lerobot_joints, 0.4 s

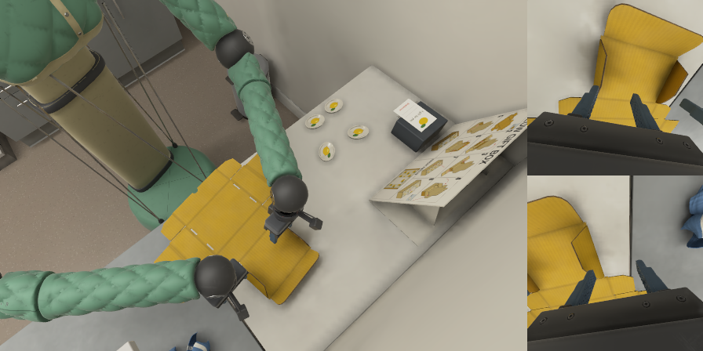R joints 38 34 -58 87 49 -85 48, 772 -207 81, 0 -1 -100, -9 -100 1, 72. L joints 33 13 -45 78 41 -87 34, 792 -5 80, -2 -21 -98, -9 -97 21, 57. Torso joints 945. Base. Camera 961 -180 967, -32 30 -90, 81 58 -10
{"right_j1.pos": 38.3, "right_j2.pos": 34.0, "right_j3.pos": -58.0, "right_j4.pos": 86.9, "right_j5.pos": 48.7, "right_j6.pos": -85.2, "right_j7.pos": 47.8, "right_grip.pos": 66, "left_j1.pos": 33.3, "left_j2.pos": 13.1, "left_j3.pos": -45.2, "left_j4.pos": 78.3, "left_j5.pos": 41.1, "left_j6.pos": -87.4, "left_j7.pos": 34.3, "left_grip.pos": 52, "t1.pos": 944.9, "forward.pos": 0.0, "left.pos": 0.0, "turn_left.pos": 0.0}

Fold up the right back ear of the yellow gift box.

{"right_j1.pos": 32.2, "right_j2.pos": 42.3, "right_j3.pos": -56.4, "right_j4.pos": 96.3, "right_j5.pos": 49.4, "right_j6.pos": -83.9, "right_j7.pos": 49.1, "right_grip.pos": 51, "left_j1.pos": 30.2, "left_j2.pos": 17.4, "left_j3.pos": -49.8, "left_j4.pos": 87.8, "left_j5.pos": 33.8, "left_j6.pos": -95.0, "left_j7.pos": 41.1, "left_grip.pos": 52, "t1.pos": 944.9, "forward.pos": -0.1, "left.pos": 0.0, "turn_left.pos": 0.0}
